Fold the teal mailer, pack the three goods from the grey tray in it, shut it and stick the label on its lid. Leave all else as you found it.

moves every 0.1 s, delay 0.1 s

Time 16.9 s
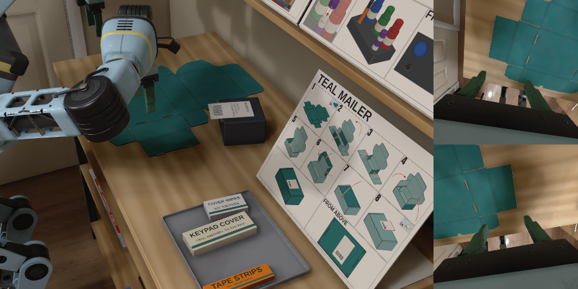C535 R456673542501600500544500410069e443627465 L410668638500600500544500410075e345625680

R533522523501502500460e510507526 L539527518501502500460e523512492
R534524524501502500460 L539529518500502500460e525515491
R534526523501501500467 L539531518500501500461e524516490
R532527522500501500500 L538532517e524515488
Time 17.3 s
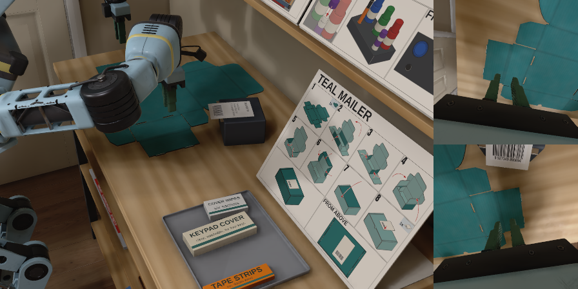C535 R471683552500600501542501409012e448630477 L426681645499600500542500409017e355630677

R531528521 L536533516501501499500
R529531521 L534535516
R526531519500501499500 L530535515500501499500
R515519511 L518522509
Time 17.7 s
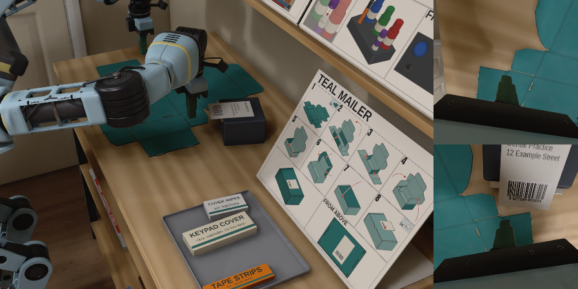C535 R486697561499600500541500409000e452639493 L443698653499600500541500409000e368640670

R505506504
L500499500
hold
R501502499 L501502500
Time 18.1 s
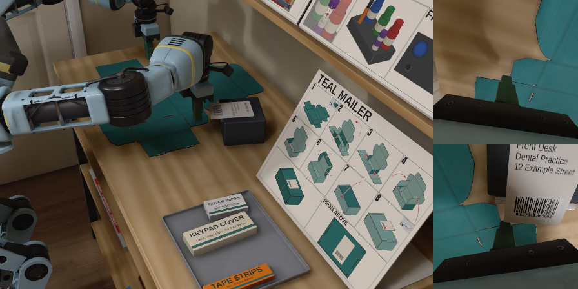C535 R487699562500600500541500409000e452640495 L444700654500600500541500409000e369641669

R501510499 L500511500
R501518498 L499519500
R501518499 L499519501
R500513500 L500514501
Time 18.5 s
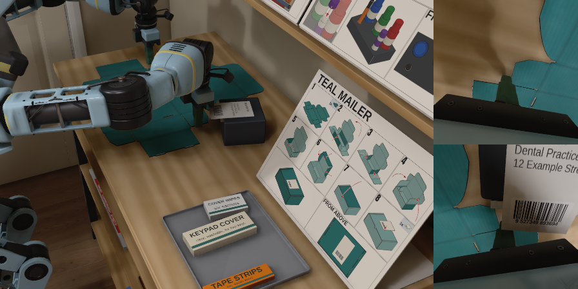C535 R487704562500600500541500409000e452642494 L444705654500600500541500409000e369644669

R500507500 L500507500
hold
hold
R496502500 L497502497
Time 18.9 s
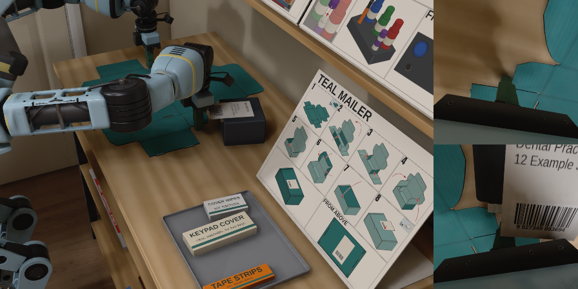C535 R487706562500600500541500409000e452643494 L444707654500600500541500409000e369645669

R491501500 L495502495
R483501498500501501500 L492502496500502500500
R478501497500503500500 L490502499500504500500
R472501496500506500500e499493488 L489502503499505501500
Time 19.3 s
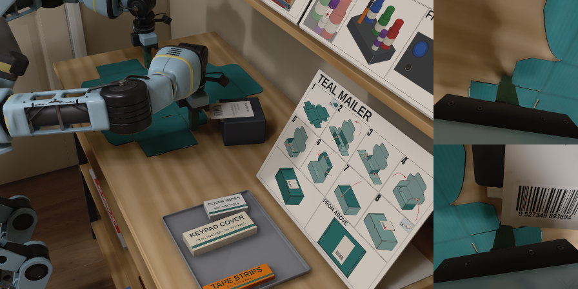C535 R483705561500600500539500408000e452643492 L442707653501600501539500408000e367645671

R469501497500507501500e499495489 L489502505499506501500
R467501496500507501500e499497489 L489502506500507501500
R467501497500506500500 L489502506500507500500
R472501498500506500500 L489502506500506500500
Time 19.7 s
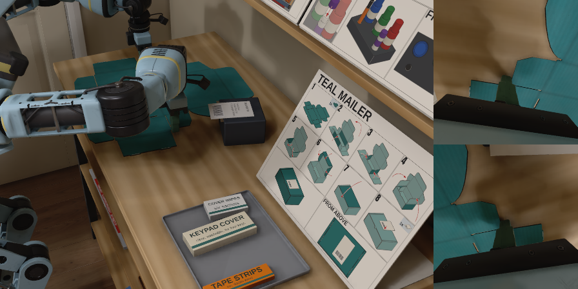C535 R468705560501600501529500404000e451640486 L437707655501600500529500404000e362645675

R479501499499505501500 L493502505500504501500
R497502500 L504502506500502501500
R511502502500500501500 L513503508
R513502502 L512503507
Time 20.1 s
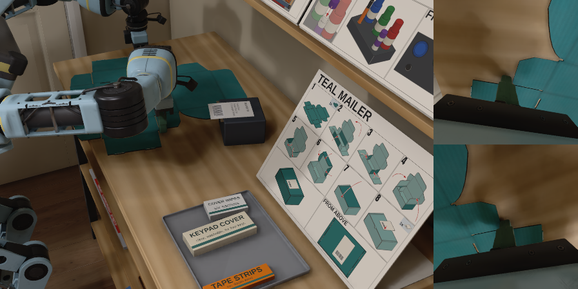C535 R463705560500600500525500403000e451640485 L437707657500600499525500403000e362645675

R508502501
hold
L503503501
L504502500
R503500502 L507501496
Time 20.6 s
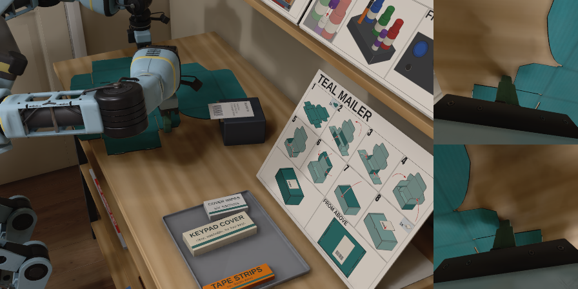C535 R466706560500600500525500403000e451641486 L439707658499600500525500403000e364645674

R504498503 L510500491500501499500
R503498503 L508500491
R500498502 L503499494
R499495503 L501496496
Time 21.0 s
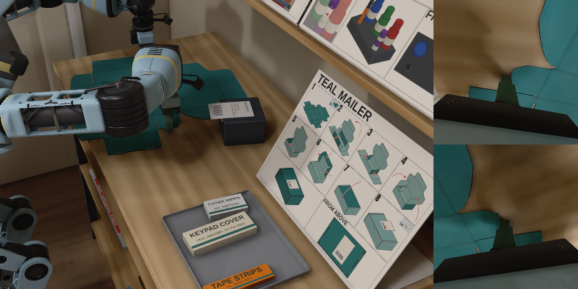C535 R467705560500600500525500403000e451640486 L441707655499600500525500403000e366645672

R499491503 L501491496
R499486505 L502486495
R498483506 L502483493
R497482508501500500500 L503482491
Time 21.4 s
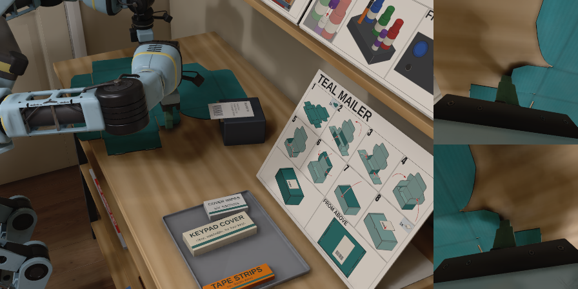C535 R467701561500600499525499403000e451638487 L441703655500600501525501403000e366643671

R497483510 L503483489
R497485511 L503485488
R497489509 L503488489
R500499498e499497495 L500499500
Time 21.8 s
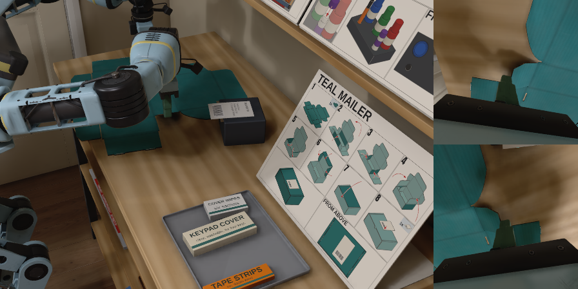C535 R466694564500600499524499403000e451636490 L442697652500600501525501403000e367641670

R504510487e499502486 L497510513e494501505
R505516485e500506486 L496516515e495506506
R503518490 L498516510e497508504
R501518496 L499518504
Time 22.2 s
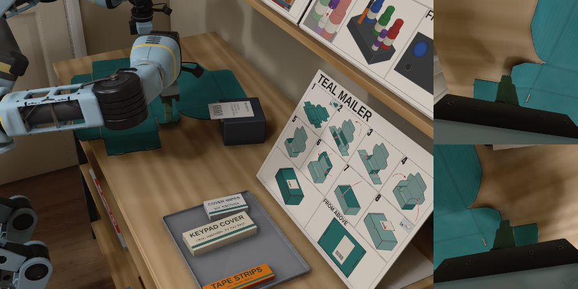C535 R467697560500600500525500403000e451636486 L441700655500600500525500403000e366641672

R500516500 L500516501
R500510501 L500510499
hold
hold
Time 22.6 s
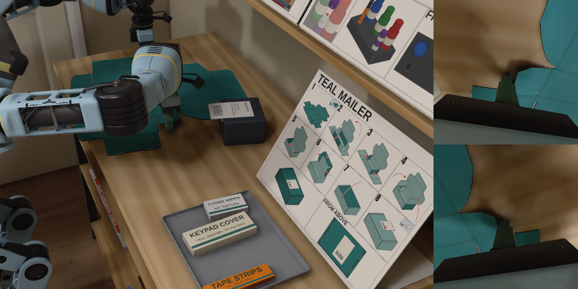C535 R467704559500600500525500403000e451639485 L441706656500600500525500403000e365644672

L500500500
hold
R498501502 L502502496
R497502505 L503502491
R497495507 L503494489
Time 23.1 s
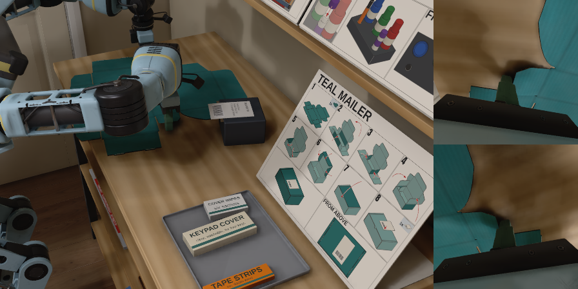C535 R467704560500600500525500403000e451639486 L442706654500600500525500403000e366645671

R497486510 L503486489
R496482513 L503483486
R496485516 L504485483
R495488518 L505488481
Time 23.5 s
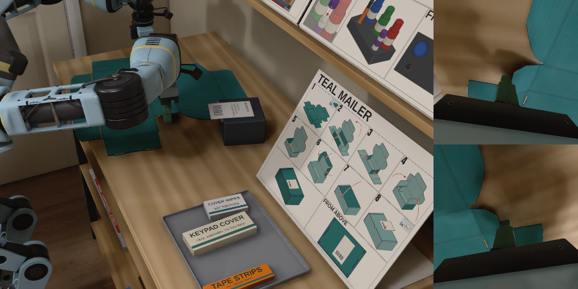C535 R466697564500600499525499403000e451636490 L443699650500600500525500403000e368641670

R495490519 L505490480
R494493520 L505494479
R495494520 L505494481
R494494520 L505494481500500500500
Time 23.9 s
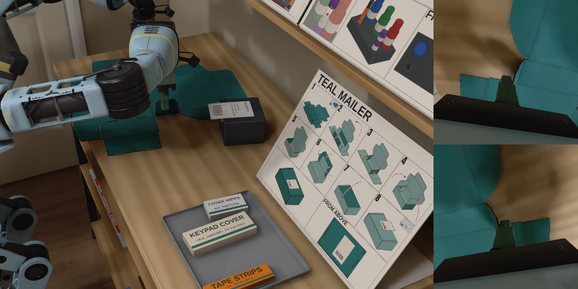C535 R464693571500600500525500403000e451635495 L444696643500600500524500403000e370640667

R494496520 L505496480
R495502521 L506502479
R495508521 L506508479
R495513520 L506513480
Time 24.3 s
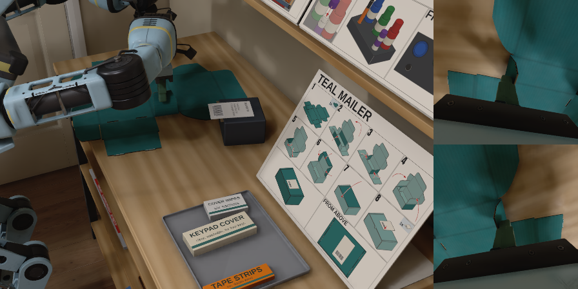C535 R462693581500600500525500403000e450635506 L447696633500600500524500403000e375639662

R495516518e498506517 L505516482
R496518514e497504514 L504517486e508505492
R497517510e499506510 L503517491
R498515506 L502515495
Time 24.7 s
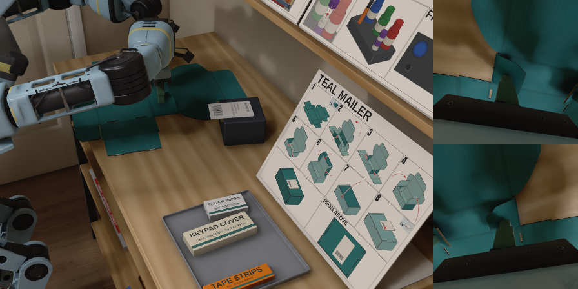C535 R460700587500600500525500403000e450637512 L449702627500600500525500403000e378642659

R499510503 L500511497
R500490501 L500491499
R501471499 L499471500
R502456495 L498455504
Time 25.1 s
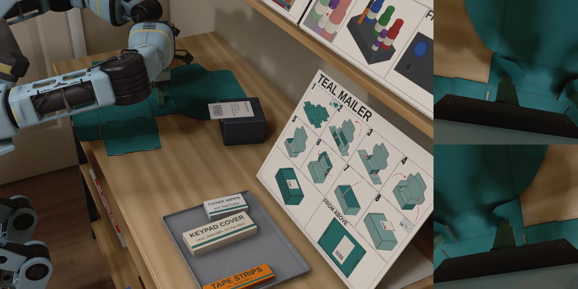C535 R460697588500600500525500403000e449636513 L449699626500600500524500403000e378641658

R499453489 L494453508e492474503
R485468478 L476469511
R469487467 L456487513
R461497461 L446498515
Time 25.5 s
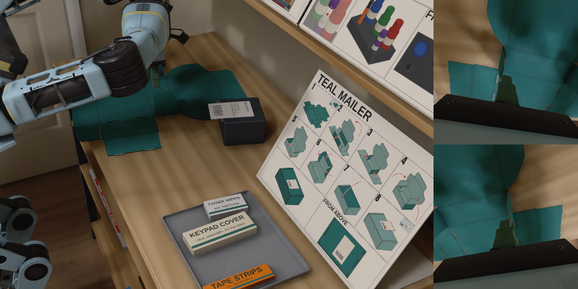C535 R453683579500600500525500403000e449628503 L439686631500600500524500403000e369633666

R460496460 L446496515
R460497460e498494464 L446497514
R461497460e496493466 L445497514e454498526
R460497460e495494468 L445497514e453498522
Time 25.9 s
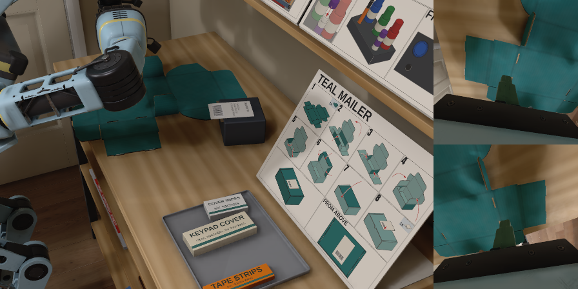C535 R436682562501600501525501403000e448626487 L415684637501600500524500403000e350633680

R461499461e494495470 L446499514
R463508464 L450509513
R468521469 L457522511
R480538481 L474538506
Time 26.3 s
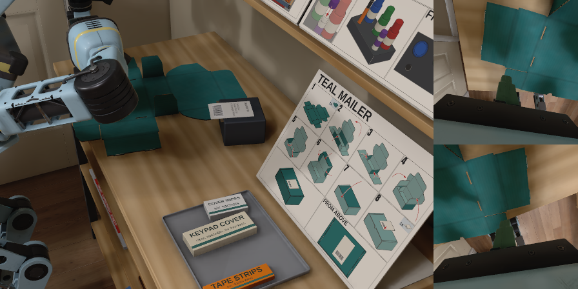C535 R421683549501600501525501403000e446625477 L396686643501600500524500403000e335634687

R492547493 L491546502
R498532499e505515504 L499532500
Re501502502 L500511500
R499500500
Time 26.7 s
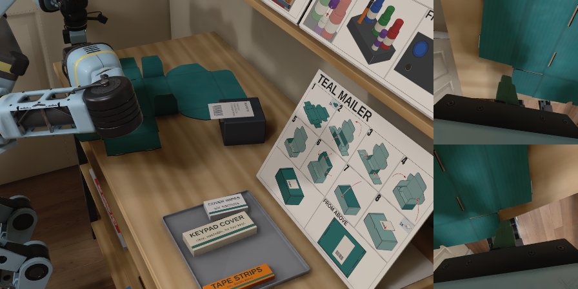C535 R418698546500600500525500403000e448633476 L392700644500600500524500403000e329642689

hold
R500502500 L501502500
R500510499 L500510499
R499518499 L500518497
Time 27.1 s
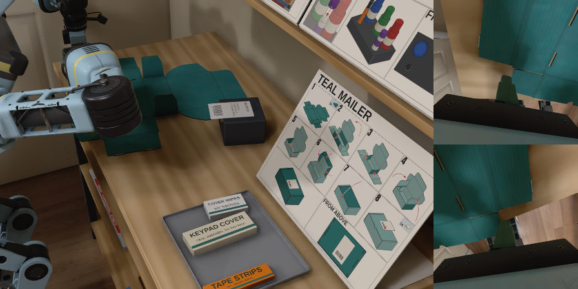C535 R418700546500600500525500403000e449634476 L391702643500600500525500403000e329643689

R499517499 L500518498e504504499
R499512500 L500512499
R500506500 L500505500
hold
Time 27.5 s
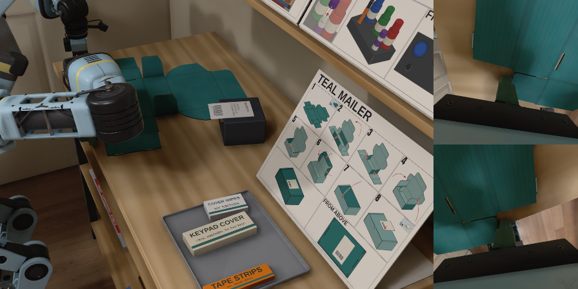C535 R417705545500600500525500403000e449637477 L391706643500600500524500403000e330644689

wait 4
R500500501
hold
hold
R501500501
hold
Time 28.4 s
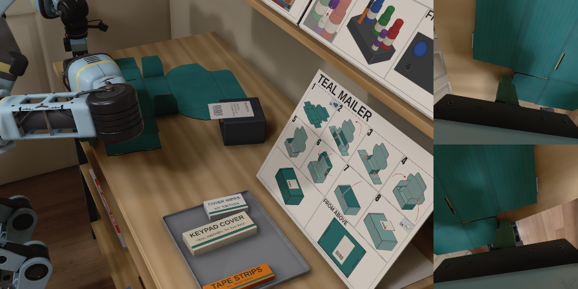C535 R417705545500600500525500403000e449637477 L391706643500600500524500403000e330644689

R500500501 L500504499
R499499503 L501502496
R498499506 L501500494
R499499505 L501500493
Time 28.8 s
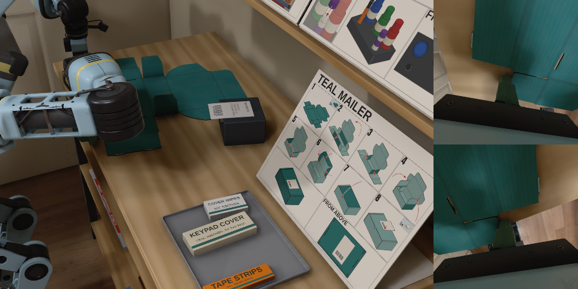C535 R417705547500600500525500403000e450637478 L392706642500600500524500403000e330644689

R499499503 L501499495
R500496503 L501495495
R500491504 L501491496
R499487505e498490502 L502486495
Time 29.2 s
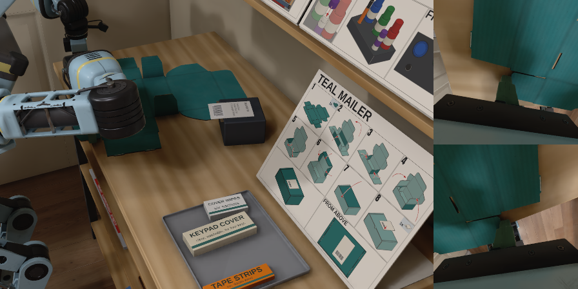C535 R417703547500600499525499403000e450636480 L392705641500600501525501403000e331643689

R498484507e498487503 L502484493
R498483509 L502483491
R498483510 L502483489
R498486512 L503485488
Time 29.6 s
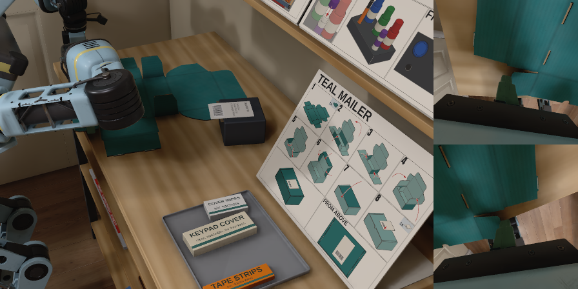C535 R416696549500600499525499403000e449631482 L392697639500600501525501403000e333640688

R498490510 L502490490
R501500498 L499500501
R505511486 L496511513
R505516485 L497516515
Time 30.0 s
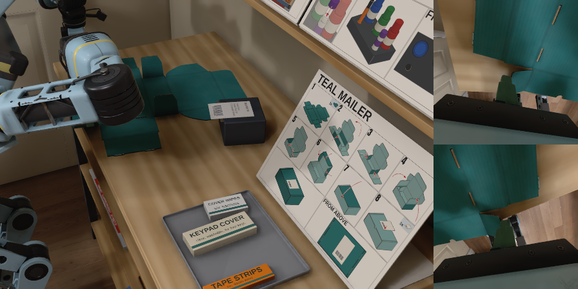C535 R417695548500600500525500403000e449631480 L392697640500600500524500403000e331640688

R503517491 L498517509
R501518497 L499517504e497503501
R500516499e501506502 L500516501e501503500
R500510500 L501509500
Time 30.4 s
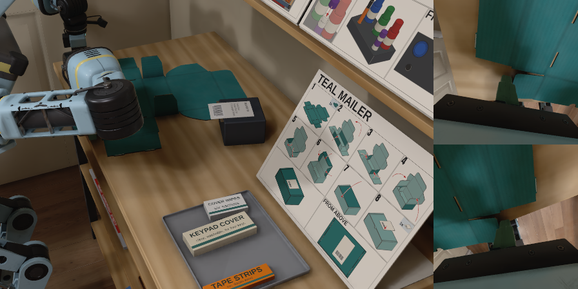C535 R417702546500600500525500403000e449635477 L391704642500600500524500403000e329642689

hold
hold
L500500500
L500501499
R499502502 L500502496
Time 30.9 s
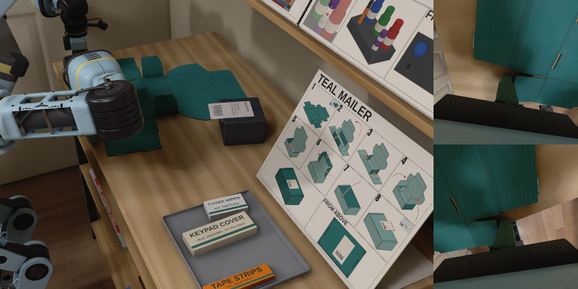C535 R417704546500600500525500403000e449636478 L391705642500600500524500403000e330643689

R499502505 L501502492
R498494508 L502494490
R498485510 L503486489
R497482513 L503483486
